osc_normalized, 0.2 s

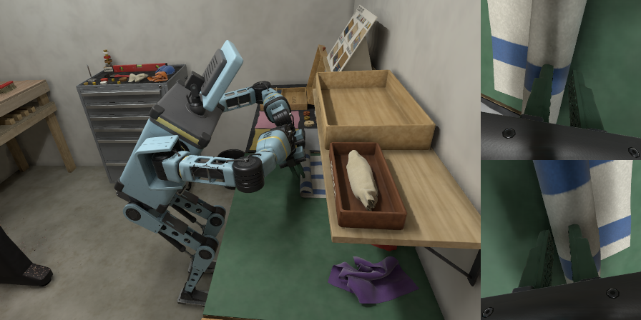R 575 -66 48, 37 -2 -93, 93 -2 37, 17. L 578 92 48, 38 -1 -92, -92 5 -38, 17. Base. Camera 541 -1221 833, -16 84 -52, 99 13 -8

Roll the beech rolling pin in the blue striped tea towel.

[0.066, 0.001, 0.011, 0.000, 0.000, 0.000, 0.69, 0.070, -0.005, 0.010, 0.000, 0.000, 0.000, 0.69, 0.000, 0.000, 0.000]
